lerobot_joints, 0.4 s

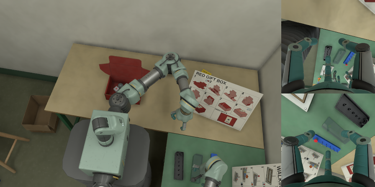R joints 91 17 -90 87 -125 109 122, 527 -41 905, 0 0 -100, -4 100 0, 79, tips 0 -48 147, 41 24 147, -41 24 147. L joints 99 52 -86 127 -119 118 75, 387 230 974, 0 0 -100, 77 64 0, 65, tips 0 40 147, 35 -20 147, -35 -20 146. Torso joints 313. Base. Camera 209 -265 2163, -6 48 -88, 99 12 0
{"right_j1.pos": 90.9, "right_j2.pos": 16.7, "right_j3.pos": -90.2, "right_j4.pos": 86.7, "right_j5.pos": -124.7, "right_j6.pos": 109.5, "right_j7.pos": 122.3, "right_grip.pos": 56, "right_thumb_x.pos": 0.0, "right_thumb_y.pos": -47.8, "right_thumb_z.pos": 147.0, "right_index_x.pos": 40.7, "right_index_y.pos": 23.6, "right_index_z.pos": 146.8, "right_middle_x.pos": -41.3, "right_middle_y.pos": 23.9, "right_middle_z.pos": 146.5, "left_j1.pos": 99.2, "left_j2.pos": 52.4, "left_j3.pos": -85.7, "left_j4.pos": 126.8, "left_j5.pos": -118.6, "left_j6.pos": 118.2, "left_j7.pos": 75.4, "left_grip.pos": 45, "left_thumb_x.pos": 0.0, "left_thumb_y.pos": 40.1, "left_thumb_z.pos": 146.8, "left_index_x.pos": 34.9, "left_index_y.pos": -20.1, "left_index_z.pos": 146.6, "left_middle_x.pos": -35.0, "left_middle_y.pos": -20.3, "left_middle_z.pos": 146.4, "t1.pos": 312.9, "forward.pos": 0.0, "left.pos": 0.0, "turn_left.pos": 0.0}

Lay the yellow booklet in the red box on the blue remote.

{"right_j1.pos": 90.8, "right_j2.pos": 16.3, "right_j3.pos": -90.4, "right_j4.pos": 85.6, "right_j5.pos": -124.6, "right_j6.pos": 109.4, "right_j7.pos": 121.6, "right_grip.pos": 56, "right_thumb_x.pos": 0.0, "right_thumb_y.pos": -47.8, "right_thumb_z.pos": 147.0, "right_index_x.pos": 40.6, "right_index_y.pos": 23.9, "right_index_z.pos": 146.5, "right_middle_x.pos": -41.2, "right_middle_y.pos": 24.2, "right_middle_z.pos": 146.6, "left_j1.pos": 99.0, "left_j2.pos": 52.3, "left_j3.pos": -86.0, "left_j4.pos": 126.1, "left_j5.pos": -118.7, "left_j6.pos": 118.0, "left_j7.pos": 74.8, "left_grip.pos": 45, "left_thumb_x.pos": 0.0, "left_thumb_y.pos": 40.2, "left_thumb_z.pos": 146.7, "left_index_x.pos": 34.9, "left_index_y.pos": -20.2, "left_index_z.pos": 146.6, "left_middle_x.pos": -34.1, "left_middle_y.pos": -19.9, "left_middle_z.pos": 146.4, "t1.pos": 312.9, "forward.pos": 45.2, "left.pos": 39.8, "turn_left.pos": 0.0}
